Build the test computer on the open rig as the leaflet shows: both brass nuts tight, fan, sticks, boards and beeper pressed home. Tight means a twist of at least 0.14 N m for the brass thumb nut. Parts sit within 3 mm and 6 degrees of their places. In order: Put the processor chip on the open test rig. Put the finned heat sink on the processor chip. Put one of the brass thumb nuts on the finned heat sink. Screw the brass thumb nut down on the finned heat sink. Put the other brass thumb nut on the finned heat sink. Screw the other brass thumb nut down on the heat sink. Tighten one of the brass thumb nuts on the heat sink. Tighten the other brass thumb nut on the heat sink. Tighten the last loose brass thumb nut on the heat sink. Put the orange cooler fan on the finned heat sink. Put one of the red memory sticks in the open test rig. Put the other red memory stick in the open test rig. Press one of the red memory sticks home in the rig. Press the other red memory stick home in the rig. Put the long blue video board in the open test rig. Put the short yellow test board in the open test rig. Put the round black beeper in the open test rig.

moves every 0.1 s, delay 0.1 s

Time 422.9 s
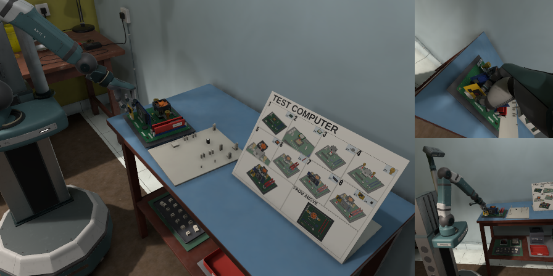C536 R421666525515596478587497550001t515534624i516556625m507545562e326557506

R501485500
R500475500
R500472499t500499500i500502500m500500502
R500481499i499502501m500499507
R500494500t500498501m500499505
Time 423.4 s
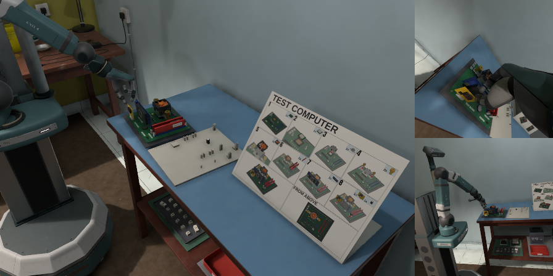C536 R421655525516596478587497550003t515534624i516560625m507545564e319556505

Rm500497505
Rm499500505
Rm500501502
Rt500495501i500507501m500501504
Rt499482502i499521502m499503522
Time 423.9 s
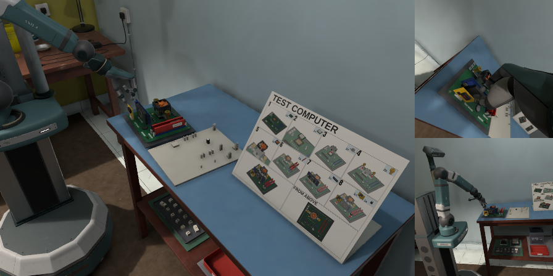C536 R421655525515596478587497550005t515532625i516561626m506544571e318555505

Rt500467501i502534501m497523545
Rt500463498i502534498m496549549
Rt501472496i506524496m498558530
Rm500536509
Rm501520500
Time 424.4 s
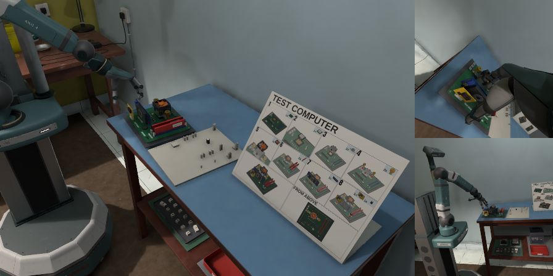C536 R421655525515596478587497550096t515490623i520603625m503598626e318555505

hold
hold
hold
B504500500
B515500500
